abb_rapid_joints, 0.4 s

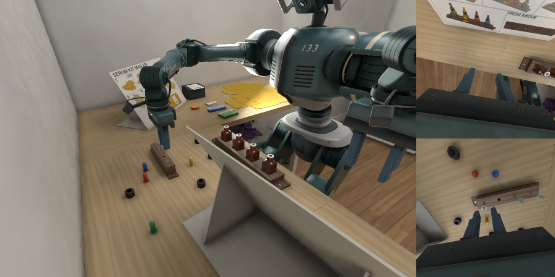R joints 95 17 -98 69 -84 86 -129, 555 -83 111, 0 0 -100, 0 -100 0, 24. L joints 93 91 -74 132 102 -104 42, 292 362 194, 1 0 -100, 0 -100 0, 47. Torso joints 362. Base. Camera 708 501 454, -41 -77 -49, -87 49 -4
T_ROB_R: MoveAbsJ [94.6,17.4,-97.7,68.8,-83.6,85.7,-129.1], vmax, fine, tool0;
T_ROB_R: g_MoveTo 24.5;
T_ROB_L: MoveAbsJ [92.8,91.5,-73.7,131.6,102.5,-104.0,41.8], vmax, fine, tool0;
T_ROB_L: g_MoveTo 47.4;
Set_torso [362.3];
Set_base [0.0,0.0,0.0];

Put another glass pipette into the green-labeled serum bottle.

T_ROB_R: MoveAbsJ [93.6,16.8,-98.1,68.1,-84.3,84.7,-129.0], vmax, fine, tool0;
T_ROB_L: MoveAbsJ [92.8,91.5,-73.7,131.5,102.5,-104.0,41.8], vmax, fine, tool0;
